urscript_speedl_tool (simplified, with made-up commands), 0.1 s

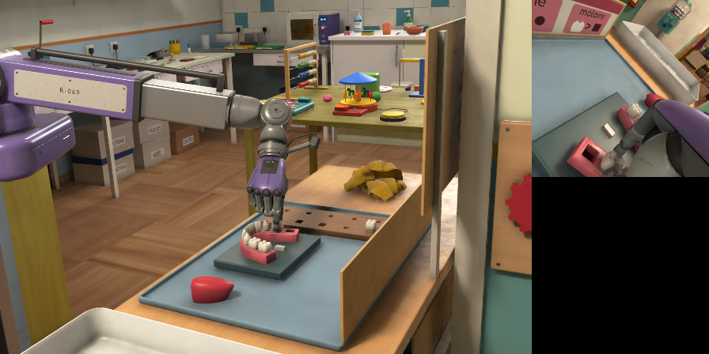R 0 475 1208, 0 100 0, -22 0 -98, 0, tips 16 32 121, 16 63 122, 7 32 70, -8 29 64, -17 31 56. Base. Camera 539, -1 30 95, 100 5 0

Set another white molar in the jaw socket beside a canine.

speedl(in_tool([0.000, 0.000, 0.005, 0.00, 0.00, 0.00]), a=5)
rq_move(255)
set_thumb([-0.005, -0.036, 0.006])
set_index([-0.005, 0.035, 0.005])
set_middle([0.000, 0.000, 0.000])
set_ring([0.001, -0.001, 0.010])
set_little([0.000, 0.000, 0.000])
set_base([0.000, 0.000, 0.00])
